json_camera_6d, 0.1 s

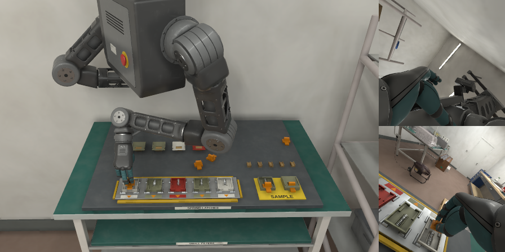R -217 192 1168, 0 84 55, 1 55 -84, 3, tips 16 37 124, 24 54 126, 7 56 125, -10 43 56. L -84 -335 1181, -24 -55 -80, -97 13 21, 96, tips 15 12 123, 21 -106 124, 4 -106 125, -13 -107 122. Base. Camera 873, 0 -84 -54
{"right": {"position": [-0.217, 0.192, 1.168], "rotation": [1.000, -0.008, 0.010, 0.013, 0.546, -0.838], "gripper": 0.003, "thumb": [0.016, 0.037, 0.124], "index": [0.024, 0.054, 0.126], "middle": [0.007, 0.056, 0.125], "ring": [-0.010, 0.043, 0.056]}, "left": {"position": [-0.084, -0.335, 1.181], "rotation": [0.010, -0.822, 0.570, -0.970, 0.131, 0.206], "gripper": 0.096, "thumb": [0.015, 0.012, 0.123], "index": [0.021, -0.106, 0.124], "middle": [0.004, -0.106, 0.125], "ring": [-0.013, -0.107, 0.122]}, "base": [0.000, 0.000, 0.000]}

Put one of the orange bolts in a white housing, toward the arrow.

{"right": {"position": [-0.218, 0.193, 1.167], "rotation": [1.000, -0.006, -0.009, -0.004, 0.546, -0.838], "gripper": 0.000, "thumb": [0.019, 0.054, 0.118], "index": [0.022, 0.044, 0.122], "middle": [0.005, 0.049, 0.122], "ring": [-0.010, 0.043, 0.056]}, "left": {"position": [-0.084, -0.335, 1.181], "rotation": [0.010, -0.822, 0.570, -0.970, 0.131, 0.206], "gripper": 0.096, "thumb": [0.015, 0.012, 0.123], "index": [0.021, -0.106, 0.124], "middle": [0.004, -0.106, 0.125], "ring": [-0.013, -0.107, 0.122]}, "base": [0.000, 0.000, 0.000]}
